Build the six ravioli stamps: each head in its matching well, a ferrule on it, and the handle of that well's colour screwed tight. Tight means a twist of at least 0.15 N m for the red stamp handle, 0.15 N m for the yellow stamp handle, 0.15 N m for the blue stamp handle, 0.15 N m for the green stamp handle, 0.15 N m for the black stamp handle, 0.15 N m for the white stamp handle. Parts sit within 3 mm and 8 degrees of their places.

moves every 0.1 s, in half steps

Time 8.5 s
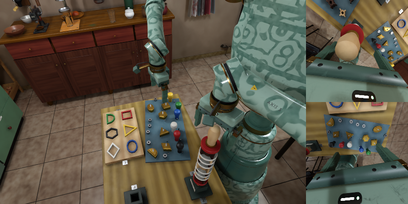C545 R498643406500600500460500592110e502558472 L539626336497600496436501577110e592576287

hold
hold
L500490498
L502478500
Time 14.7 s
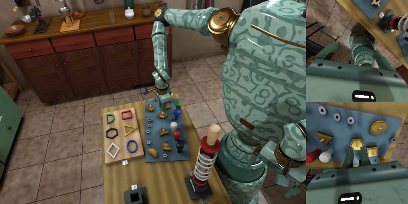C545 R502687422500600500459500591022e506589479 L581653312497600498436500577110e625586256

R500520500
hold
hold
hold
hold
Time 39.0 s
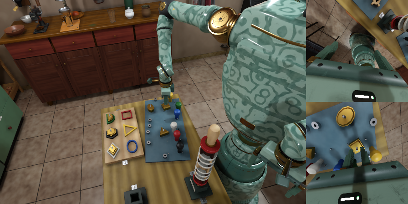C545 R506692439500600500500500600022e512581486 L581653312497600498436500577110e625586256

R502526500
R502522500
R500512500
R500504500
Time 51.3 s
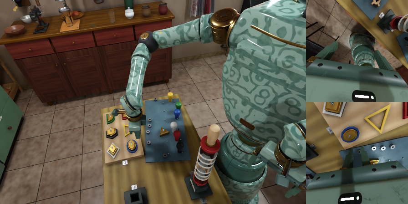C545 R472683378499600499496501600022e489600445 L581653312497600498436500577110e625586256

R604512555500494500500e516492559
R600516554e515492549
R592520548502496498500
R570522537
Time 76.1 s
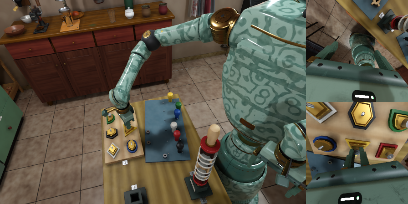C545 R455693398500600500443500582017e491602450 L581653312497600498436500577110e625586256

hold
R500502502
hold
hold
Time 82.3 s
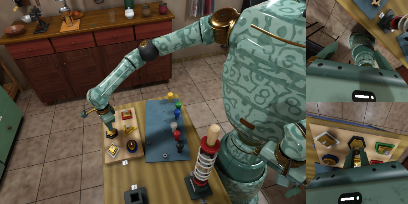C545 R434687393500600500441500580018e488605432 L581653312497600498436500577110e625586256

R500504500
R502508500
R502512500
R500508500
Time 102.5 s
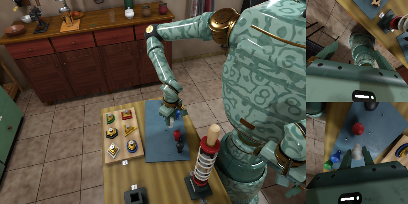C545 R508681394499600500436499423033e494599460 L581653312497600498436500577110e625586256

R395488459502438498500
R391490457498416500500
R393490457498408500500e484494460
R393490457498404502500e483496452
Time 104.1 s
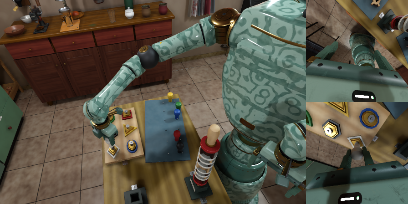C545 R440680368500600500581500441033e488604417 L581653312497600498436500577110e625586256

hold
hold
R500500500
R500504500
R500510500
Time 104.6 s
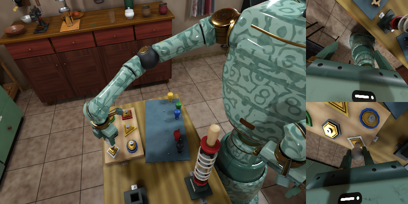C545 R440680368500600500581500441033e488604417 L581653312497600498436500577110e625586256

R500512500
hold
R502502500
hold
hold
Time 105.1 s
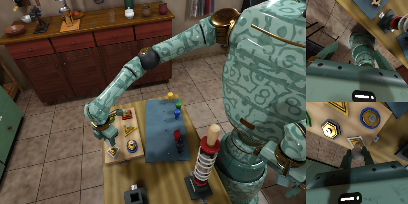C545 R440682368500600500581500441033e489605416 L581653312497600498436500577110e625586256

R500502500500548500500
R500502500500598500500e498494498
R500502502500614500500
R500502500500616500500
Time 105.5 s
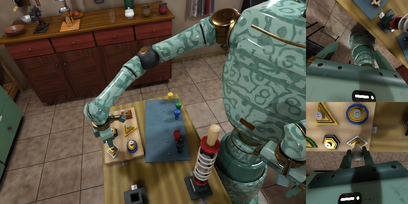C545 R440682368500600500536500407033e488604416 L581653312497600498436500577110e625586256

R500502500500616500500
R500502500500616502500e498492498
R500502500500616502500
R500502500500616500500
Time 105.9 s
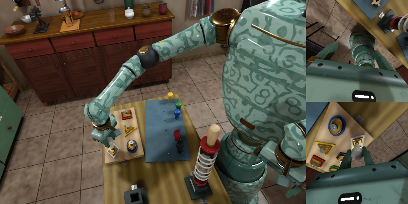C545 R440682367500600500451500413033e488603416 L581653312497600498436500577110e625586256

R498502500500616500500
R498502500500616500500e498492498
R498502502500616502500
R498502502500614502500
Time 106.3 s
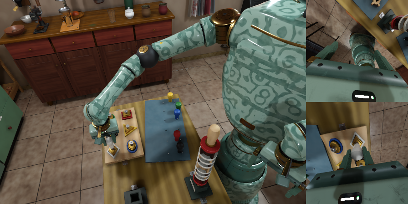C545 R440682367500600500402500483033e488601415 L581653312497600498436500577110e625586256

R498502502500616502500
R498502502500616502500e498490498
R498500502500616502500
R498500502502614502500
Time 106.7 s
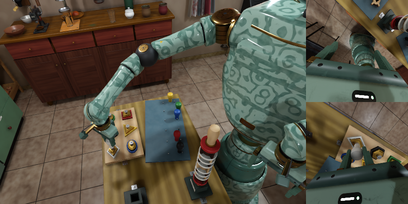C545 R440682367500600500424500565033e487600415 L581653312497600498436500577110e625586256

R500500502502616500500
R500500500500616500500
R500500500500616502500e497490494
R500500500502616502500
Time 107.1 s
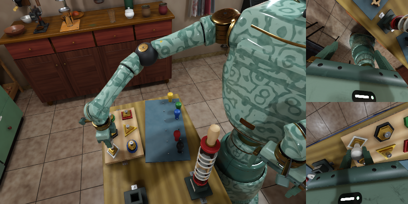C545 R440682368500600499491501600033e487598415 L581653312497600498436500577110e625586256

R500500502502614500500
R500500502500614500500
R500500502500614500500e497488494
R500500500502608500500
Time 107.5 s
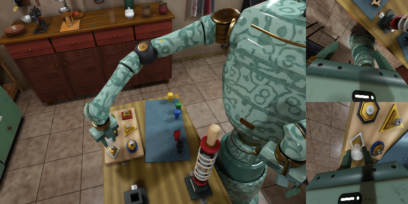C545 R440682368500600499578501562033e487596414 L581653312497600498436500577110e625586256

R502500500502566500500
R502500500500522500500
hold
hold
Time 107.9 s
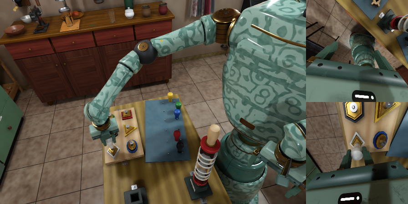C545 R440682368500600500593500537033e487596413 L581653312497600498436500577110e625586256

R500500500500500500514
hold
hold
hold
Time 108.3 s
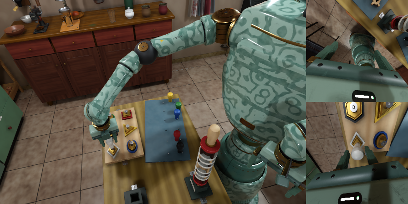C545 R440682368500600500593500536047e487596413 L581653312497600498436500577110e625586256

R502498500500492500500
R502498502500452500500
R502500502500408500500
R500500500500388500500
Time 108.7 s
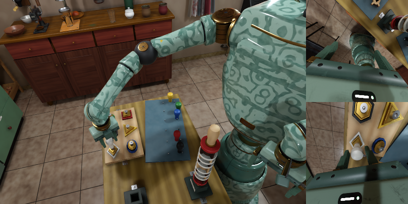C545 R440682368500600500574500567047e487597414 L581653312497600498436500577110e625586256

R500498500500386500500e500504502
R500498502500386500500
R500498502500386500500
R502500502500386500500
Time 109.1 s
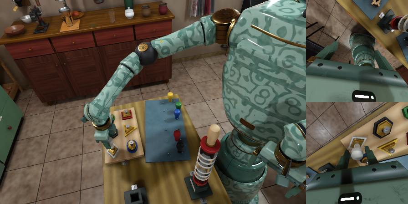C545 R440682368500600500496500600047e487598415 L581653312497600498436500577110e625586256

R502498500500386500500
R502498500500384498500e502504500
R502498500500384498500
R502500500500386500500
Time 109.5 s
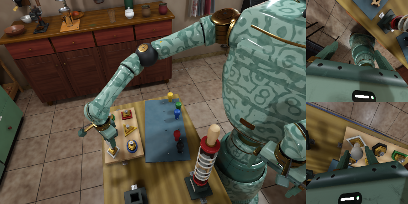C545 R440682368500600500420500560047e487600415 L581653312497600498436500577110e625586256

R500500502498386500500
R500500502498384500500e500504502
R500498500500386500500
R502498498500386500500
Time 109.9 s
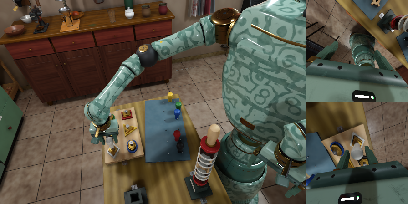C545 R440682368500600500402500478047e488601416 L581653312497600498436500577110e625586256

R502500500500384500500
R500500502500386500500
R500498502498386500500e498502502
R500500500498386500500
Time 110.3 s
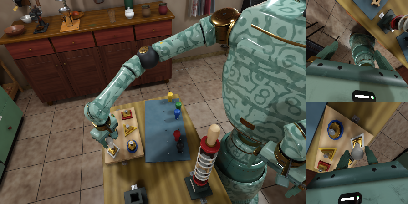C545 R440682368500600500445500416047e488603416 L581653312497600498436500577110e625586256

R500500500500386500500
R502500500500386500500
R500498500498392500460
R500498502500434500460
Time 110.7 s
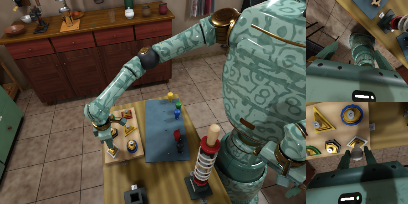C545 R440682367500600500529500404042e489604417 L581653312497600498436500577110e625586256

R502500502500478500467
hold
R500500500500508500500
R500500500500550500500e496492496
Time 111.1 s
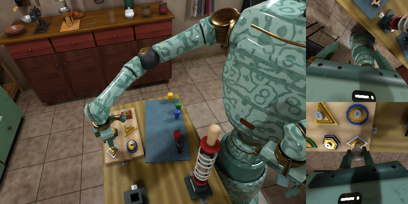C545 R440682368500600500545500411033e489605417 L581653312497600498436500577110e625586256

R500500500502594500500
R500500500502614500500
R500500500502616502500
R500500502502618502500
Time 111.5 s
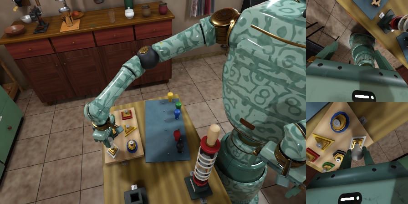C545 R440682367500600500467500405033e488603416 L581653312497600498436500577110e625586256

R500500502500616500500e498490498
R500500502500616500500
R502500502502618500500
R502502502502618500500
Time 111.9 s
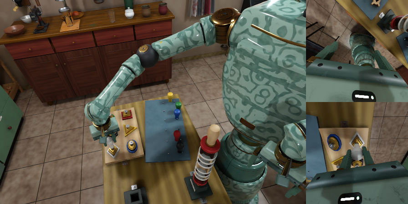C545 R440682368499600499410499456033e488602416 L581653312497600498436500577110e625586256

R502502502502618498500
R502502502502616498500e497490492
R502502500500616500500
R502502500500616500500
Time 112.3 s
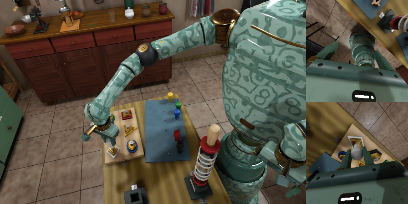C545 R440682368499600500415499552033e487600416 L581653312497600498436500577110e625586256

R502502500500618498500
R502500500500618498500
R502500500500616500500e499490494
R502500500500616500500
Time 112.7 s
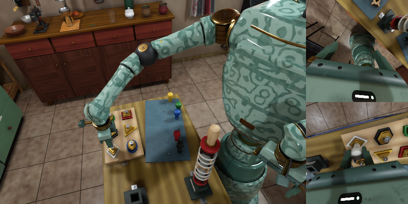C545 R440682368500600500487500599033e487599415 L581653312497600498436500577110e625586256

R502500500500618500500
R502500500500618500500
R500500500500616500500e497488494
R500500500500616500500
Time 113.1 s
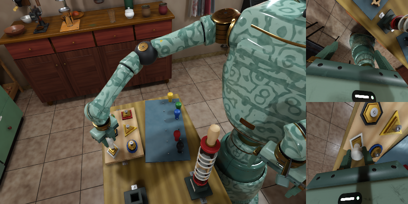C545 R440682368500600500569500572033e487597414 L581653312497600498436500577110e625586256

R500500500500608500500
R500500500500566500500
R500500500500524500500
hold
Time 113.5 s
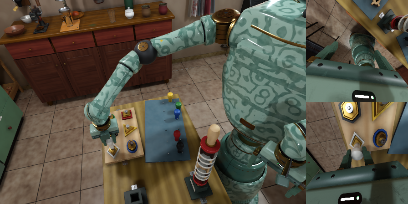C545 R440682368500600500596500527033e486596413 L581653312497600498436500577110e625586256

hold
R502500500500500500514
hold
hold
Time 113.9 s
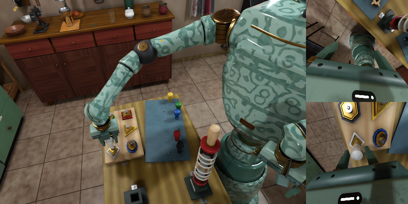C545 R440682368500600500596500527047e486596413 L581653312497600498436500577110e625586256

hold
R500498500500490500500
R500498500500450500500
R500500502500406500500
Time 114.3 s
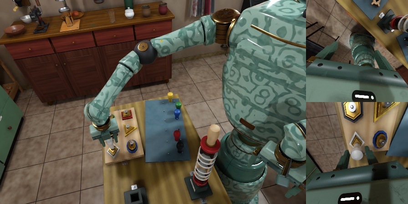C545 R440682367500600500594500535047e487596414 L581653312497600498436500577110e625586256

R500500502500386500500e502504504
R500498500500384500500
R500498500500384500500
R500498502498382500500
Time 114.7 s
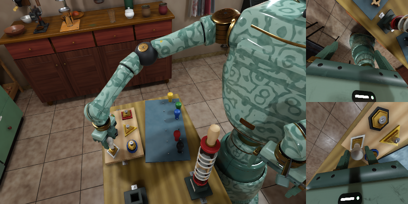C545 R440682367500600500525500597047e487598414 L581653312497600498436500577110e625586256

R500498502498384500500
R502500500500384500500e502504500
R502500500500382500500
R500498500500382500500
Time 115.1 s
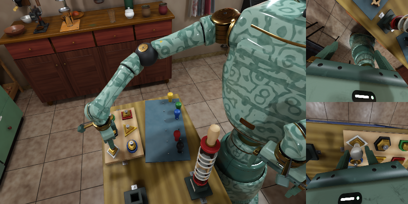C545 R440682368500600500440500580047e487599415 L581653312497600498436500577110e625586256

R500498502500384500500
R500500500500384500500
R502500500500384500500e500502500
R502498500500382500500
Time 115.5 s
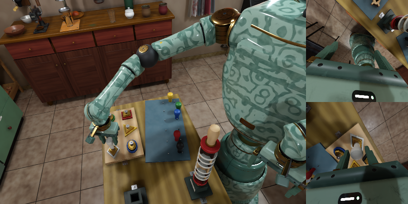C545 R440682368500600500400500504047e488601416 L581653312497600498436500577110e625586256

R500498500500382500500
R500500502500384500500
R502500502500382500500
R500498500498382500500e498502500
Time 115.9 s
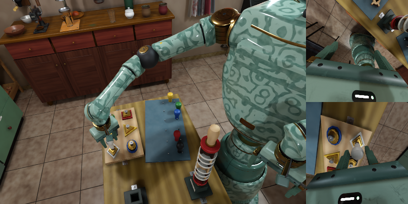C545 R440682368500600500427500432047e488603417 L581653312497600498436500577110e625586256

R500500500498384498500
R500500500500384500500
R502500500500384500500
R500498500500392500460
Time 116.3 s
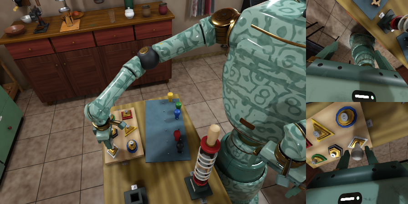C545 R440682368500600500518500402047e488604416 L581653312497600498436500577110e625586256

R500498502500432500460
R500500502498476500460
hold
R502500500500510500500
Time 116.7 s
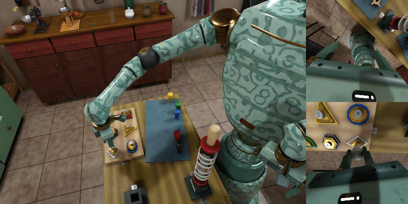C545 R440682368500600500548500412033e489605417 L581653312497600498436500577110e625586256

R502500500500552500500e496492498
R500500500500594500500
R500500500500614500500
R502500500500616500500
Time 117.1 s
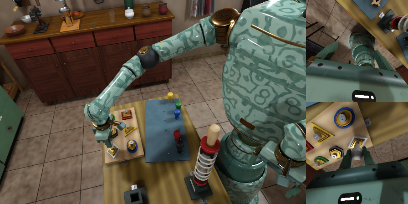C545 R440682368500600500489500401033e488603417 L581653312497600498436500577110e625586256

R502500500500616500500
R500502500500616500500e497490494
R500502502502616500500
R502502502502618500500
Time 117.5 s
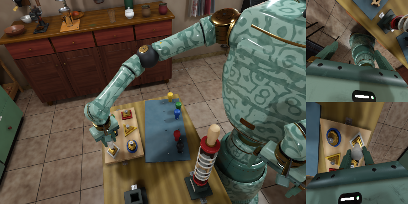C545 R440682368500600500423499437033e488602416 L581653312497600498436500577110e625586256

R502502502500618500500
R502502502500618500500
R502502502500618500500e497492494
R500502500502616498500
